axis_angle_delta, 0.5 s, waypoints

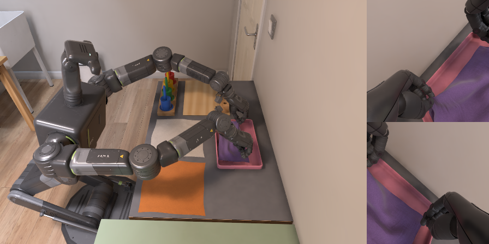R 745 22 65, 1 0 -100, 98 20 1, 0, tips 14 58 117, 22 47 123, 3 52 124, -12 51 122, -28 53 109. L 741 219 65, 1 0 -100, -98 18 -1, 0, tips 17 -48 122, 23 -58 126, 4 -50 123, -10 -43 56, -22 -41 51. Base. Camera 633 -726 891, -12 73 -67, 99 14 -4

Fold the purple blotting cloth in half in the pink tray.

right position: 0.5 0.9 -1.0; gripper: 1.3; thumb: -0.1 -2.7 0.6; index: 0.3 1.4 0.5; middle: 0.0 0.9 0.1; ring: 0.0 1.2 0.0; little: 0.0 1.2 0.0
left position: 0.0 0.0 -0.1; rotation: 0.01 1.00 0.03 0.9; thumb: 0.3 -2.2 -1.3; index: -0.2 1.7 -0.7; middle: 0.1 0.8 -0.5; ring: 0.0 0.0 0.0; little: 0.0 0.0 0.0
base: 0.0 0.0 0.0
